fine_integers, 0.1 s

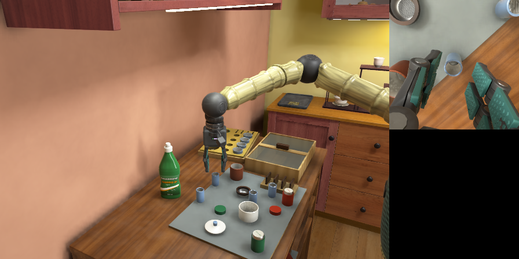R 733 59 848, -1 0 -100, 86 50 -1, 45. Camera 223 939 1408, 52 -77 -38, -83 -55 -2
73329,5860,84788,-15611,-27147,122,4463

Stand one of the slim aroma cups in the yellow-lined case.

73276,5852,84170,-15593,-27149,59,4463
